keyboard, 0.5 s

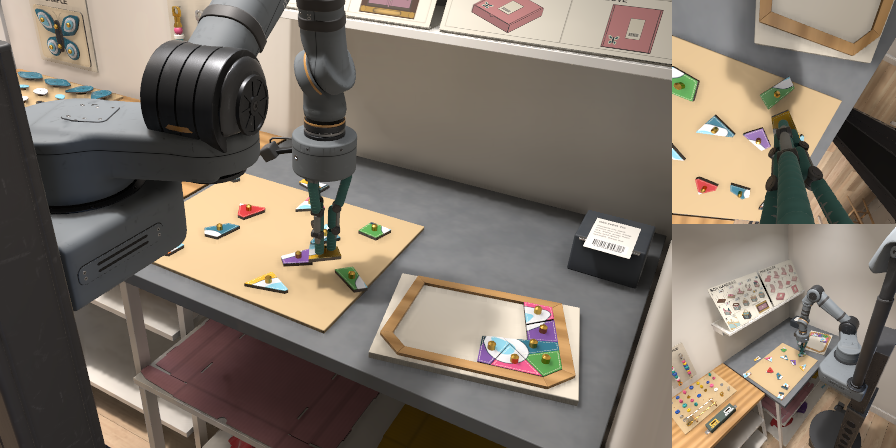R -13 581 929, -1 100 0, 53 0 -85, 11. Base. Camera 666, 1 50 86, 100 -1 0

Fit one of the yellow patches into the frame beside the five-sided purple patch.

> d99 s88 e14 x11
